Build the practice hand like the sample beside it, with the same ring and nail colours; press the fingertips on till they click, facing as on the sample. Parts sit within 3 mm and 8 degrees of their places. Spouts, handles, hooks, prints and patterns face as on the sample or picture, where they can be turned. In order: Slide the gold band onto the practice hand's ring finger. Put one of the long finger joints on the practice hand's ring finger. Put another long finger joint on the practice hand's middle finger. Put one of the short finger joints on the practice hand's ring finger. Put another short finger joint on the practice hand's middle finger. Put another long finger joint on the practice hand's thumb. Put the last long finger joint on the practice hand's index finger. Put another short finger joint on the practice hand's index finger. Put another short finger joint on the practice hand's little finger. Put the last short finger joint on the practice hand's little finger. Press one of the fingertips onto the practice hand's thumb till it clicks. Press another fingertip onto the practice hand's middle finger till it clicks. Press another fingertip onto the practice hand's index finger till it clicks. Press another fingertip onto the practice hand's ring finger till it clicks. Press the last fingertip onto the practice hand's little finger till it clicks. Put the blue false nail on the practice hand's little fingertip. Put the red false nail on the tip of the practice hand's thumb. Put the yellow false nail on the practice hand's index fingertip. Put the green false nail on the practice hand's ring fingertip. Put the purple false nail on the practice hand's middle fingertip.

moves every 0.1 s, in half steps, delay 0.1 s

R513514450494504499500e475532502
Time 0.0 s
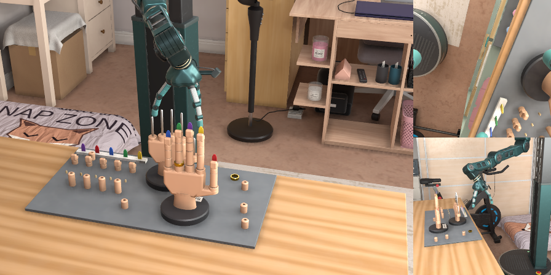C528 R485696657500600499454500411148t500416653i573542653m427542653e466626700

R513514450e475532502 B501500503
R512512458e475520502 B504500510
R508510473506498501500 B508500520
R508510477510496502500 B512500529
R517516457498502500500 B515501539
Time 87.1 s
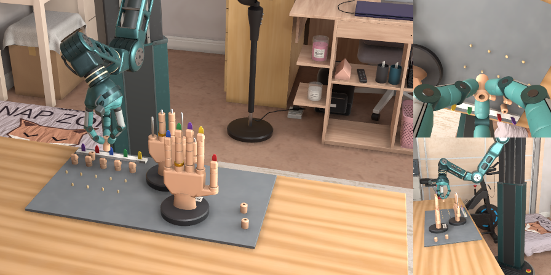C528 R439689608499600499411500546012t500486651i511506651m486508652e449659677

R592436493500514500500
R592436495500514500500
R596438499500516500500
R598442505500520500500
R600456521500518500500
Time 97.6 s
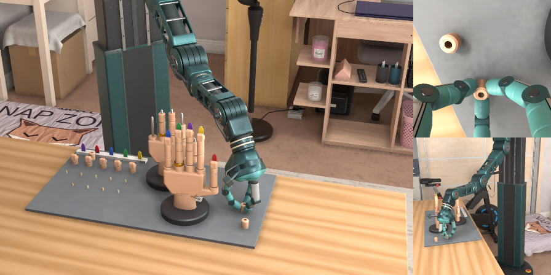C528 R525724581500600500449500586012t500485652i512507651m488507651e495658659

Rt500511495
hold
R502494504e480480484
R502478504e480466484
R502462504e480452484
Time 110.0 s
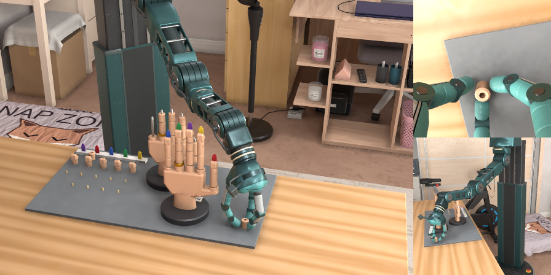C528 R525724564500599486442511580021t500481652i516509652m484509653e496667651

Rt500504500i496498500
Rt500501499i497498498m504498498
Rt500505497i492495495m509495495
Rt500509495i487492492m514492491
Rt500510495m514492491
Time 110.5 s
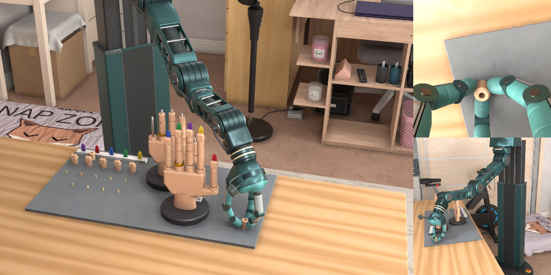C528 R525724564500599486442511580014t500484652i513508652m487507652e496667651

Rt500509496
Rm513493493
Ri487492493
hold
hold
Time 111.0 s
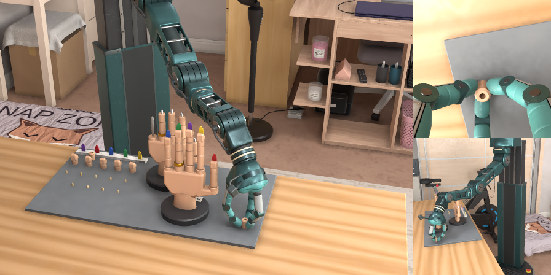C528 R525724564500599486442511580012t500485651i513508651m488507652e496667651

R502498506
R502492506e476484488
R502482504e476470488
R502470504e476460486
R502460504e476458488
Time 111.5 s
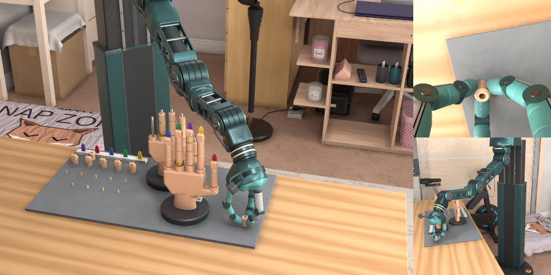C528 R525722564500599486442511580012t500485651i513507651m488507652e496665651

R502458506e476458488
R502462506e476456488
R502466504e476454486
R502472504e476456486
R502472504e476456486
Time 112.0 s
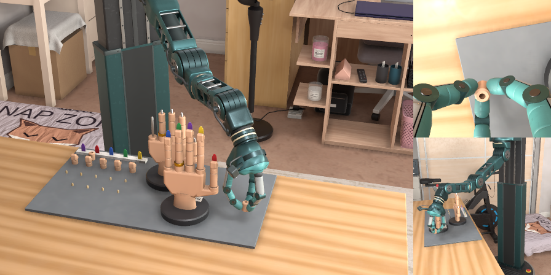C528 R525711564500599486442511580012t500485651i513507651m488507652e496657651

R502470504e476456486
R502470504e474456486
R502468506e474456486
R502466506e474454486
R502466504e474452486
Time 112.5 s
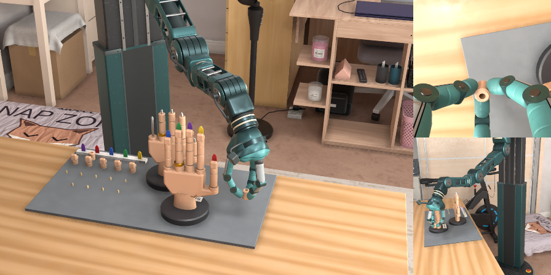C528 R525702564500599486442511580012t500485651i513507651m488507652e496648651

R502468504e474452486
R502466504e474452486
R502466504e474452486
R502466506e474454486
R502468506e474452486
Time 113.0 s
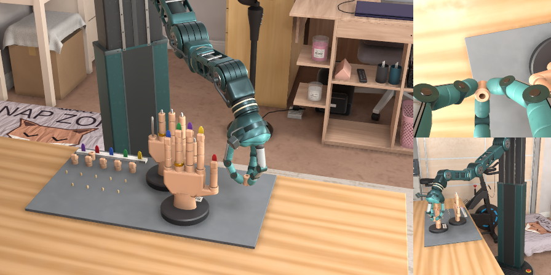C528 R525692564500599486442511580012t500485651i513507651m488507652e496638651

R502466504e474450484
R502468504e474452484
R502468504e474454484
R502468506e474454486
R502464506e474450484
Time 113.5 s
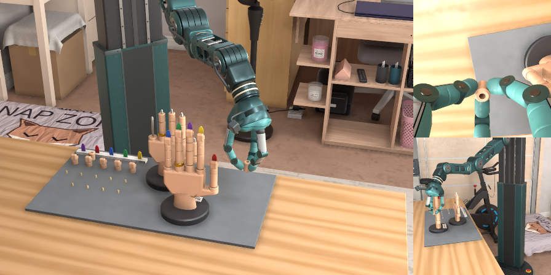C528 R525683564500599486442511580012t500485651i513507651m488507652e496628651

R504462504e474448484
R504466504e474452484
R502474506e472454484
R502484506e472456484
Re472470484
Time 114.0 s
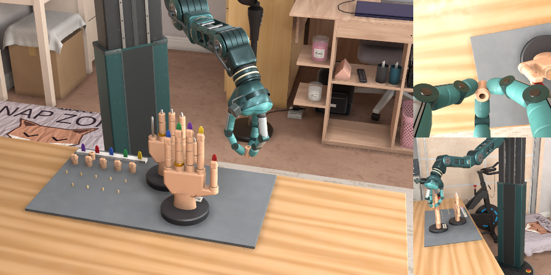C528 R525673564500599486442511580012t500485651i513507651m488507652e496618651

hold
R502502504
hold
hold
R498482508
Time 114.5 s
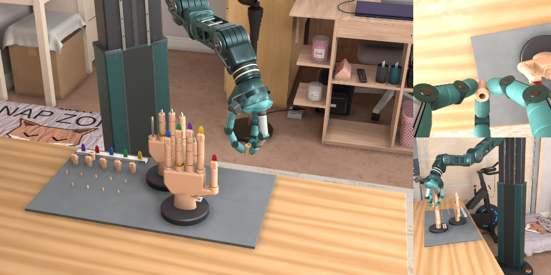C528 R525673564500599486442511580012t500485651i513507651m488507652e496616651

R490464514
R474456530500502500500
R457456545500506500500
R441468559502508500500
R431482569504510500500
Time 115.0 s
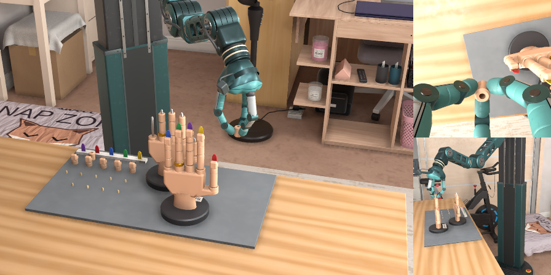C528 R518662571500599486444512582012t500485651i513507651m488507652e492626656

R427498575504512500500
R425508575504516502500
R425514575504516502500
R425516575504514502500
R427518575504514500500
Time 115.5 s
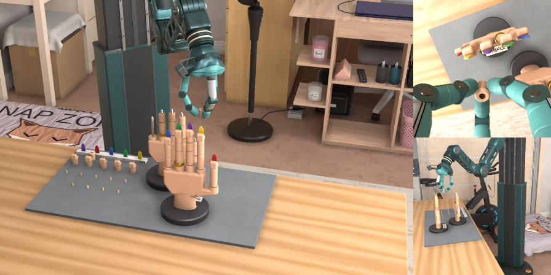C528 R497662591499599487455511589012t500485651i513507651m488507652e482643669

R425518573504514500500
R425516573506514502500
R427516573506512502500
R435516565504514502500
R445516557504514502500
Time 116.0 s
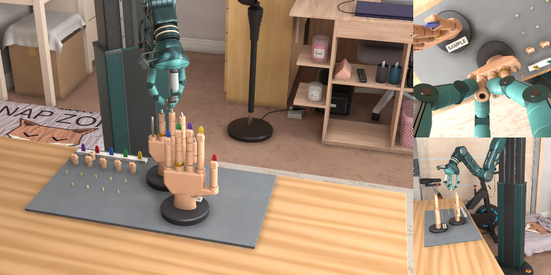C528 R475666611498600490467509594012t500485651i513507651m488507652e472654683

R457528545504510502500
R468544536
R482544522
R496532510500500500500
R504518502
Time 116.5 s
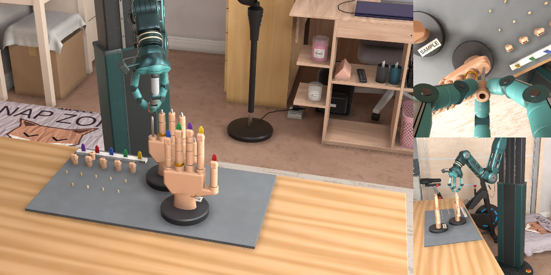C528 R465674620498600492472507596012t500485651i513507651m488507652e467659696

R506508500
hold
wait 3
R508502500
R508502498
hold
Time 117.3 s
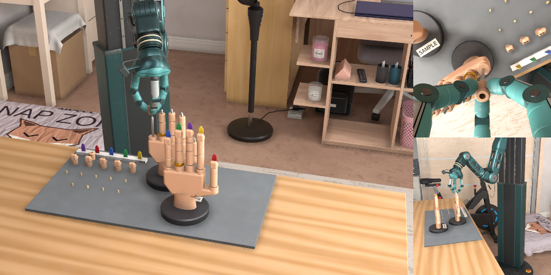C528 R465675620498600492472507596012t500485651i513507651m488507652e467660697

hold
hold
R506512502502500502500t500507497i488493493m511494494
R508524502502500504500t500505498i491494495m508495496
R508536502t500503498i493496496m507496497
R508542502t500503499i494496497m505497498
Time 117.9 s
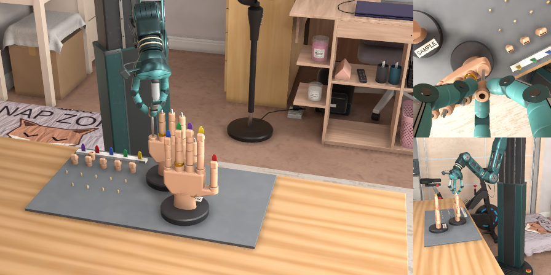C528 R466677620497600492472506596013t500485651i513507651m488507652e467660698

R506552502t500502499i495497498
R506558502i496497498m504498498
R504548500t500502499i496498498
R504530500t500501499i497498498m503499498
R506516500t500501500i499499500m501499500
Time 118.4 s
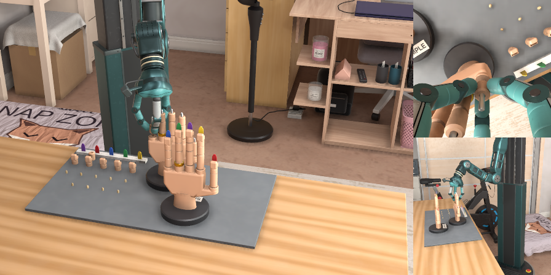C528 R466690620496600493472506596014t500484651i513508652m487507652e467662705

Rt500499500i501500500m499500500
Rt500499500
Rt500498500i502501500m498501500
Rt500498500m498501500
hold
Ri501501500m497502500
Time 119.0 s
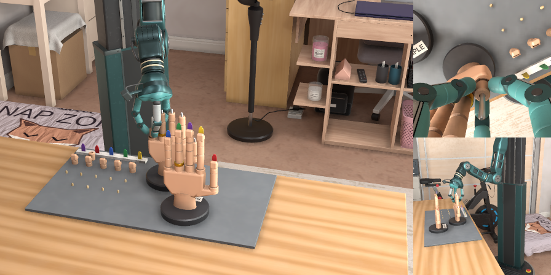C528 R466692620496600492472506596019t500482652i516509652m485509652e467662705

Rt500499501
Rt500499501i501501500
hold
Rt500499500
hold
R506500502
R506486502
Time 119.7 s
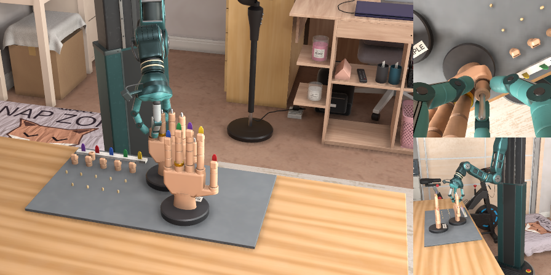C528 R466692620496600492472506596024t500480652i517510652m482510652e467662705

R506468500
R506444500
R502430502t500498500i502501500m498501500
R490438508502490500500
R474460516502482500500
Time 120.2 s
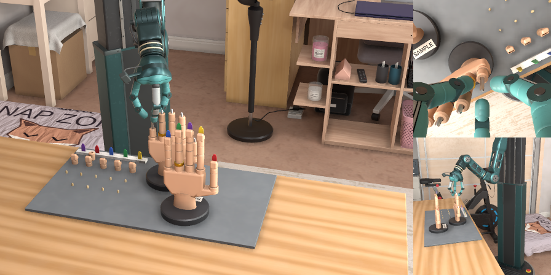C528 R465678621496600492471507596025t500479652i518510652m482511652e467661700

R458490523502480500500
R448514529504480502500
R454526529504474502500
R464530524504468500500
R468534520504464500500
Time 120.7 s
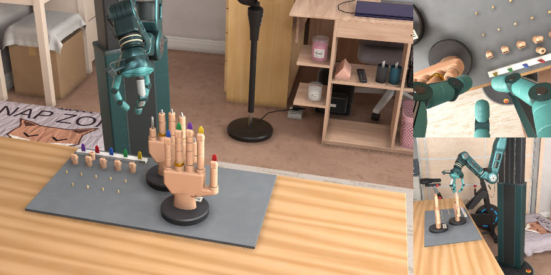C528 R453678627498600494451504587028t500478652i519511652m481511653e462661701

R464538520504464500500
R456546523504464500500
R450554527504464502500
R446556531504462502500
R446556531504462500500
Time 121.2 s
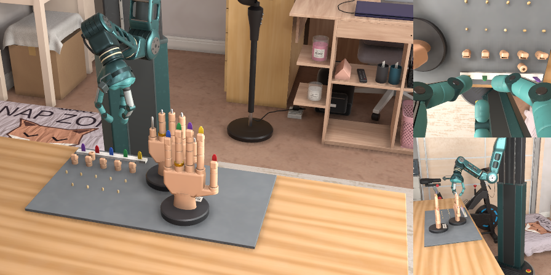C528 R440690634499600496425502566028t500478652i519511652m481511653e458661704

R444558531502468500500
R444558531502474502500
R452552527504486502500
R460542521
R472534518502494502500
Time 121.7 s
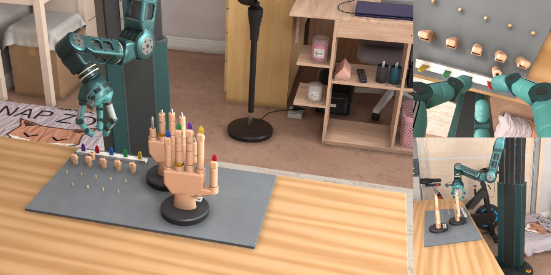C528 R424704642501600499412501547028t500478652i519511652m481511653e454661705

R480530514502488502500
R486538510502482502500
R490546508502476500500
R496538504500474500500
R502522502500476502500
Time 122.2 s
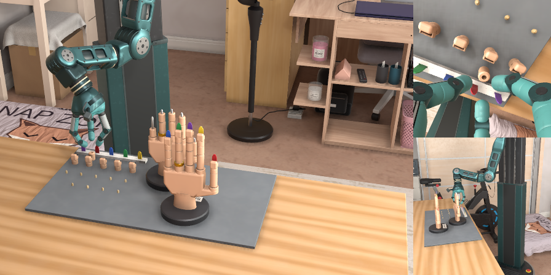C528 R419714645501600501405500533028t500478652i519511652m481511653e451660704

R506510502500486502500
hold
R504502502500500500500
hold
hold
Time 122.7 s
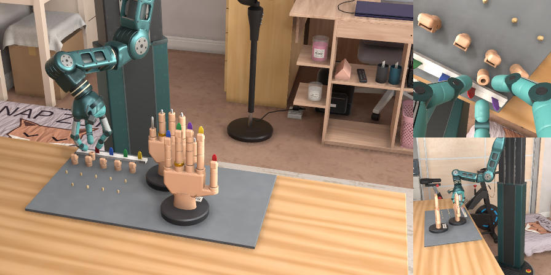C528 R419716645500600500403500524028t500478652i519511652m481511653e450660703

R504500500
hold
R504510500500502500500t500501499i498499499m502499499
R504530500500504500500t500505498i493496497m507496497
R502538500500504500500t500501499i498499499m502499499
R504532500t500504499i495497498m506497498
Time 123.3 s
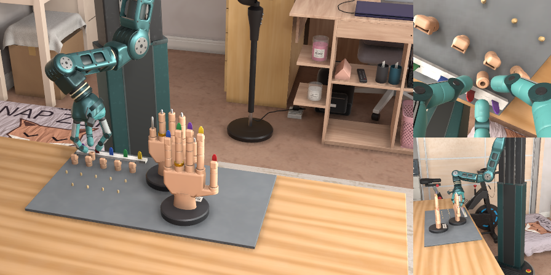C528 R419719644500600500403500526024t500479651i517510651m483510652e450660703

R504520500t500508497i491495495m510494495
Rt500510496i489494494m512493494
R504502502t500507497i492495496m508495496
hold
Rt500507497i492495496m508495496
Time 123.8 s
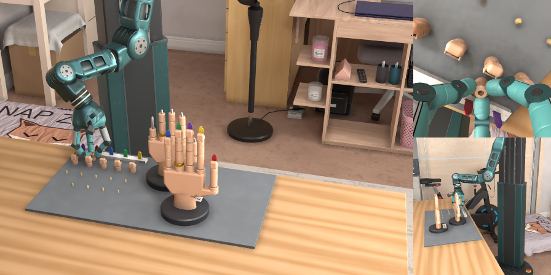C528 R418723644500600500404500526013t500484650i512507649m488507649e449660702

hold
hold
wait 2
R502502502
hold
hold
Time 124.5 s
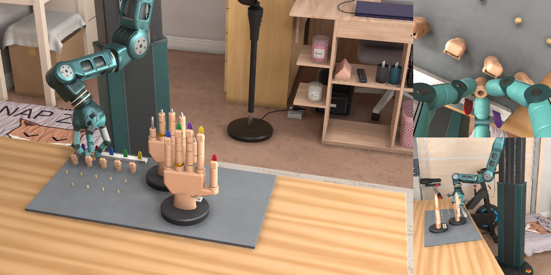C528 R418723644500600500404500526012t500484650i512507649m488507650e449660702

hold
R504492500
R504480500
R508462498
R514450496500502502500
R520456492500508502500
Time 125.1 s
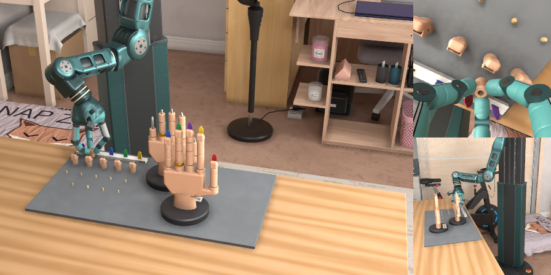C528 R418719644500600500404500527012t500484650i512507649m488507650e450660703

R526466490500516500500
R538460484500524500500
R552446477500530500500
R562436471500532500500
R568432469500534500500
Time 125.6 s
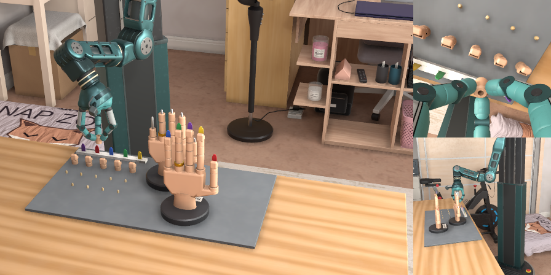C528 R426706640500600500410500543012t500484650i512507649m488507650e454661704

R564434469500534500500
R558440471500534500500
R550452477500536498500
R544462483500536498500
R542466483500534500500
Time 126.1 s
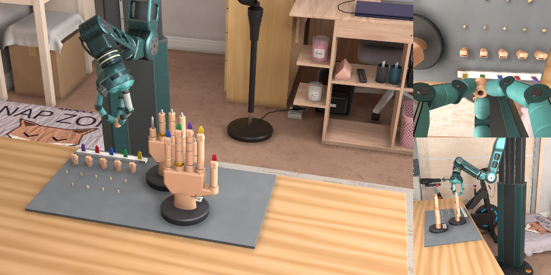C528 R442688632500600500428500569012t500484650i512507649m488507650e458661702

R548464479500532502500
R566460469500532500500
R581458461500532500500
R578466463500530500500
R566480469500524500500
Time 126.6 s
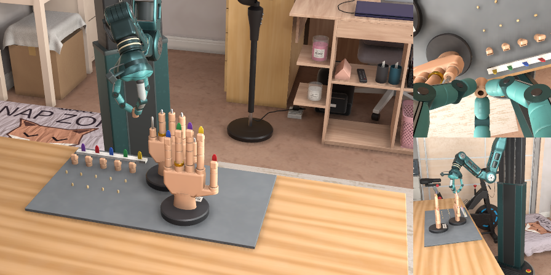C528 R456677625500600500453500588012t500484650i512507649m488507650e462659696

R542492483500514500500
R520498494500508500500
R508500500
hold
hold
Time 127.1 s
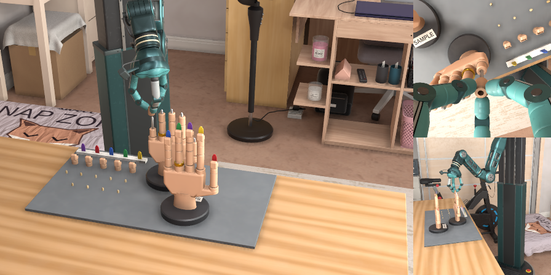C528 R465674620500600500465500594012t500484650i512507649m488507650e466658691

Rt500508497i493495497m508495496
Ri493494497m508495496
Ri493494496m508494495
Ri492494495m508494495
R506504502
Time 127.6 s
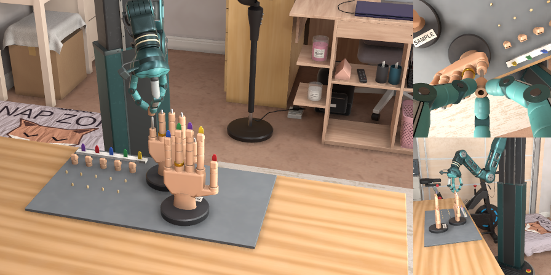C528 R465674620500600500465500594012t500484651i512507650m488507650e466658691

Rt500508496i492494495
Ri493494496
Ri493494496
Ri493494496m508494495
R506508502t500505497i495496497m505496497
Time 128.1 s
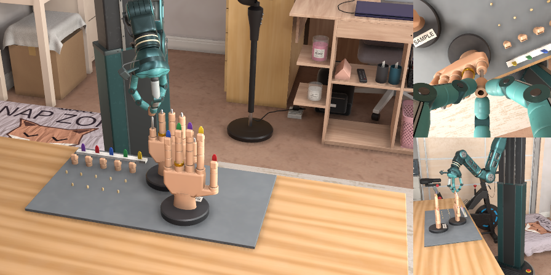C528 R465674620500600500465500594012t500484651i512507650m488507650e466658692

R506516502t500504498i498497498m503497498
R506528504t500503499i499498499m501498499
R506538504502498502500t500502499i500498500m500499500
R506540502t500501499i500498500m500499500
R506534500500500500500i501499500m500499500
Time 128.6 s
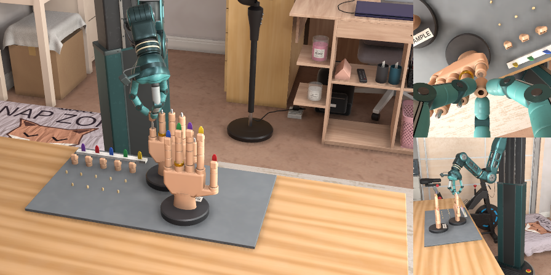C528 R465679621500600500464500593014t500483651i513507650m487507650e466659695

R506522500t500501500i500499500m500499500
R504510500t500500501
hold
hold
R506502502t500501499
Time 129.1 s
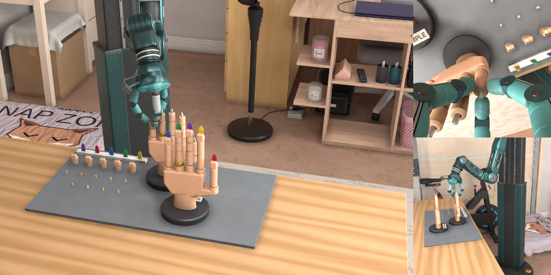C528 R465684621500600500464500593016t500482652i513508651m487508651e466660697

hold
hold
hold
Rm500500499
Rt500499499i501501499m498501499
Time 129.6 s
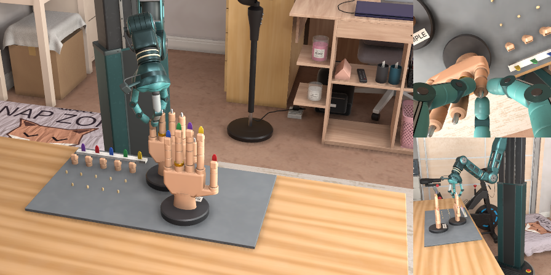C528 R465684621500600500464500593016t500482651i513508651m487508651e466660697

Ri502501499
Rt500499500
Rt500499501i502501501m498501501
Rt500498502i503502502m497502502
Rt500497501i503502502m497502502
Rt500498501m497502502
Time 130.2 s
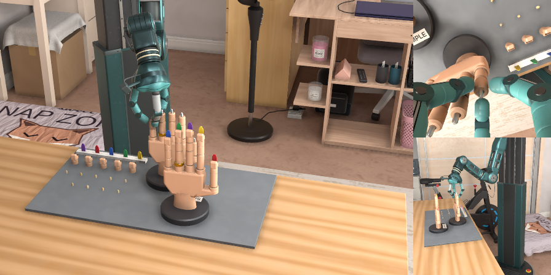C528 R465684621500600500464500593022t500480652i517510651m483510651e466660697

Ri502501501
Rt500499501
R506494500
R506480500
R504468502
R500462502500498502500
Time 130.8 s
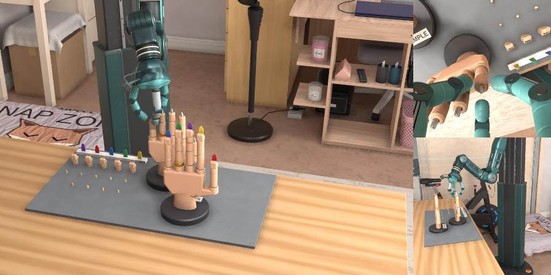C528 R465681621500600500464500593027t500478653i519511652m481511652e466660696

R492468506500488502500
R482476512500474500500
R476486514500468500500
R478498514502468500500
R480508512502466500500
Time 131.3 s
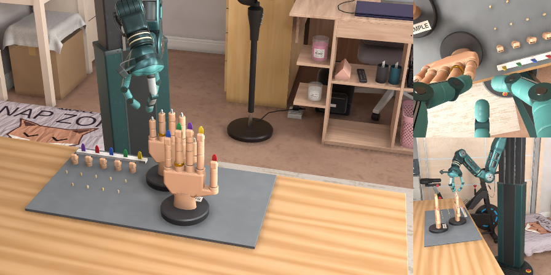C528 R460673623500600499447500585027t500478653i519511652m481511652e463658692

R480514512500464500500
R480520512500464500500
R480524514502464502500
R480532514502464502500
R482540512500464500500
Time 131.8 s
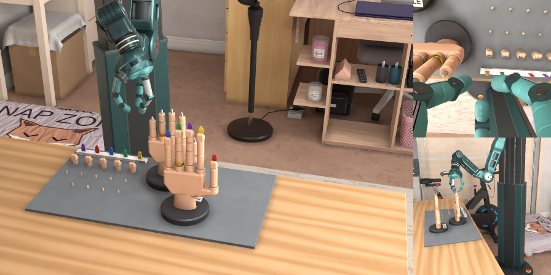C528 R453678626499600500422500563027t500478653i519511652m481511652e459658693

R486552510500462500500
R492564506500464500500
R498572504502464500500
R502574502500464502500
R502572502500464502500
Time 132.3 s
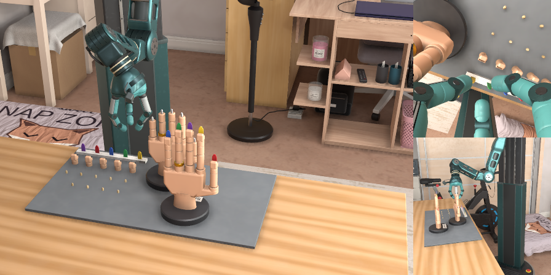C528 R450694628500600500405500532027t500478653i519511652m481511652e458659696

R504570502500464500500
R504568500500466500500
R504564500500472500500
R504550500500480502500
R504530500
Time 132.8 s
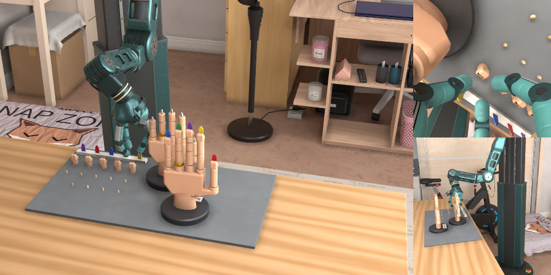C528 R450712628500600501400500503027t500478653i519511652m481511652e458659695

R504514500
R504506502
R504504502
hold
hold
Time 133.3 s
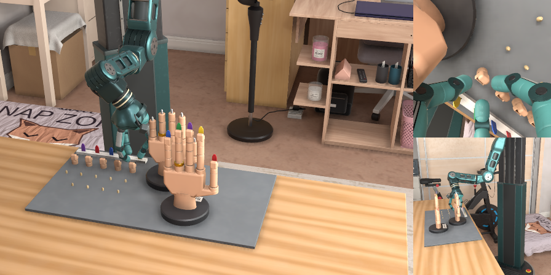C528 R450715628499600500400499501027t500478653i519511652m481511652e458659695

hold
hold
hold
R504500502
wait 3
R502516502500496498500
R502532502498494498500
R504542502
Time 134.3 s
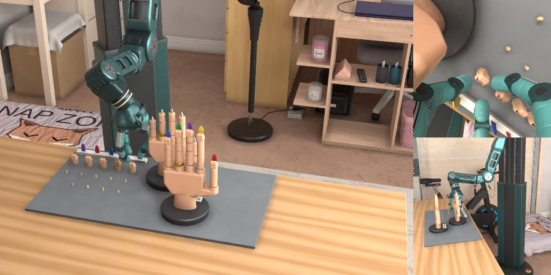C528 R449716628500600500400500500027t500478653i519511652m481511652e457659694

R504544502
R504534502
R504522502
R504512502
hold
